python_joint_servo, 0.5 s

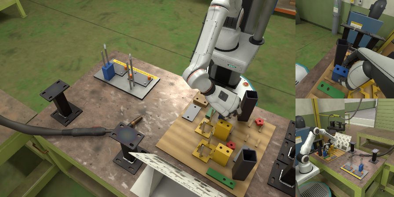R joints -7 33 96 17 85 -124, 515 201 89, -33 0 -94, -3 100 0, 31, tips 21 39 176, 34 91 178, 9 92 178, -14 57 92, -30 56 83. Torso joints 341. Base. Camera 1274 324 981, -52 -40 -76, -57 82 -5
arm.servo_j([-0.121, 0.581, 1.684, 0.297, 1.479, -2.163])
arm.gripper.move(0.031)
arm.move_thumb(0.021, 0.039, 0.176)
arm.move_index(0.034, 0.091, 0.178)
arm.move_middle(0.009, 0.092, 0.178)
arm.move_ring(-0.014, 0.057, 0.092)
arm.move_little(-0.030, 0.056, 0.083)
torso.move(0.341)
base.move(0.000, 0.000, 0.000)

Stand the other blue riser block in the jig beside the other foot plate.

arm.servo_j([-0.122, 0.549, 1.676, 0.273, 1.517, -2.150])
arm.gripper.move(0.015)
arm.move_thumb(0.025, 0.077, 0.164)
arm.move_index(0.031, 0.071, 0.171)
arm.move_middle(0.008, 0.074, 0.171)
arm.move_ring(-0.014, 0.058, 0.084)
arm.move_little(-0.030, 0.058, 0.076)
